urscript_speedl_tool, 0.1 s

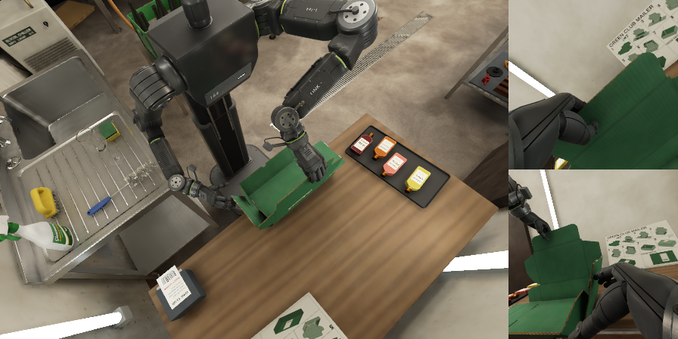R -179 851 308, 87 43 24, 41 -35 -84, 81, tips 13 -10 103, 17 89 104, 3 89 105, -11 90 102, -23 88 86. L 100 685 293, 12 98 -14, -61 18 77, 0, tips 14 -46 98, 17 -55 104, 3 -55 105, -10 -57 102, -23 -68 92. Base. Camera 945, -9 90 43, 99 10 0

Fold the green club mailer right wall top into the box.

speedl(in_tool([0.030, -0.040, 0.092, -0.45, -0.10, -0.47]), a=5) # right
rq_move(0) # right
set_thumb([0.000, 0.000, 0.000]) # right
set_index([0.000, 0.000, 0.000]) # right
set_middle([0.000, 0.000, 0.000]) # right
set_ring([0.000, 0.000, 0.000]) # right
set_little([0.000, 0.000, 0.000]) # right
speedl(in_tool([0.000, 0.000, 0.000, 0.00, 0.00, 0.00]), a=5) # left
rq_move(255) # left
set_thumb([0.000, 0.000, 0.000]) # left
set_index([0.000, 0.000, 0.000]) # left
set_middle([0.000, 0.000, 0.000]) # left
set_ring([0.000, 0.000, 0.000]) # left
set_little([0.000, 0.000, 0.000]) # left
set_base([0.000, 0.000, 0.00])
